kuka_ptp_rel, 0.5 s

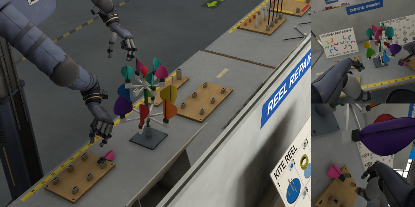R joints 46 -1 -126 77 29 -107 110, 321 -101 105, -14 -63 -76, 97 -23 2, 14, tips 15 26 124, 15 67 125, 6 44 74, -10 40 66, -21 39 60. L joints -61 67 4 124 24 -10 55, 263 288 239, -3 -42 -91, -100 9 0, 70, tips 15 -4 125, 23 -89 125, 6 -89 125, -10 -41 66, -22 -39 60. Torso joints 904. Base. Camera 983 -1290 1139, -29 78 -55, 95 31 -5

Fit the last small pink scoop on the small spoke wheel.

R: PTP_REL {A1 -11.19, A2 -5.94, A3 7.34, A4 -22.53, A5 -10.60, A6 7.14, A7 -11.14}
R: GRIP(14.8)
L: PTP_REL {A1 0.43, A2 -0.05, A3 -0.48, A4 -0.24, A5 -0.04, A6 0.09, A7 -0.05}
L: GRIP(69.7)
SET_torso({t1 1.3})
